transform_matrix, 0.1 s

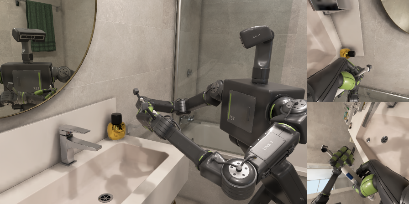R 384 -181 171, -49 86 10, 70 46 -54, 18, tips 13 30 124, 22 63 125, 5 63 125, -12 62 122, -28 60 110. L 436 -182 247, -43 -82 38, -64 57 51, 0, tips 17 -47 122, 24 -50 126, 5 -42 121, -10 -43 56, -22 -42 51. Camera 733 794 509, -30 -92 -24, -95 31 2
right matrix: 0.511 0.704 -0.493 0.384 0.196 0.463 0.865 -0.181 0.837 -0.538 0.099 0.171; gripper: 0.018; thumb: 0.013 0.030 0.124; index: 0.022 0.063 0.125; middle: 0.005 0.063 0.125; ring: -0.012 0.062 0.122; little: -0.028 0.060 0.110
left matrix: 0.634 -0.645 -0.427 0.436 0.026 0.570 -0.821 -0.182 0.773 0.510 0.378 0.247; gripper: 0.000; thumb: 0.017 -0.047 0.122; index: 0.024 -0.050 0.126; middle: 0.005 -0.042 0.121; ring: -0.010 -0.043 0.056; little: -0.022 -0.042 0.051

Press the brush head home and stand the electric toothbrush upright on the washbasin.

right matrix: 0.505 0.716 -0.482 0.389 0.179 0.460 0.870 -0.182 0.844 -0.525 0.104 0.178; gripper: 0.003; thumb: 0.023 0.080 0.093; index: 0.019 0.033 0.111; middle: 0.005 0.047 0.118; ring: -0.011 0.055 0.119
left matrix: 0.639 -0.638 -0.431 0.427 0.016 0.570 -0.821 -0.183 0.769 0.518 0.374 0.235; thumb: 0.023 -0.088 0.091; index: 0.015 -0.023 0.109; middle: 0.003 -0.026 0.108; ring: -0.010 -0.043 0.055; little: -0.021 -0.041 0.051
